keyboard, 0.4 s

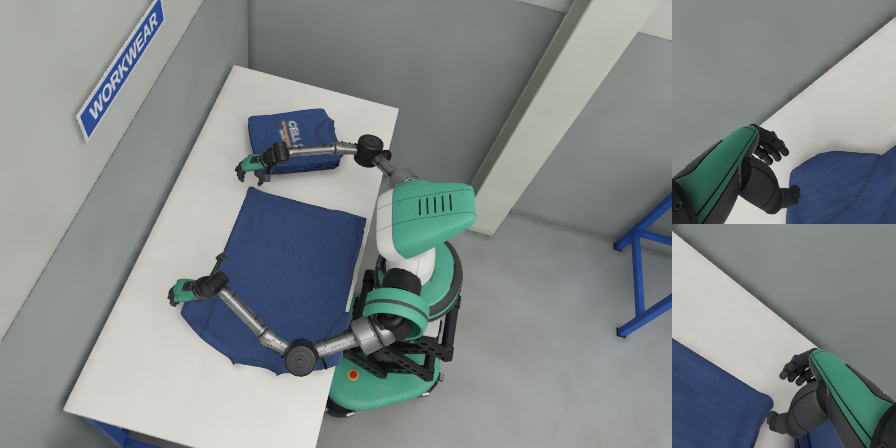R -107 1717 1218, 0 100 0, -97 0 26, 51, tips 15 15 125, 21 78 125, 4 83 125, -12 84 122, -27 88 109. L -266 1712 740, 0 100 0, 97 0 -24, 44, tips 15 -17 124, 21 -76 126, 4 -76 126, -12 -77 121, -28 -79 109. Base. Camera 2623, 10 85 52, 99 -12 0

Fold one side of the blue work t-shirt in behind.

R> a4 f17 s1 x11 thumb 0 1 0 middle 1 -3 0 ring 0 -7 0 little 0 -9 1 L> a8 f23 w2
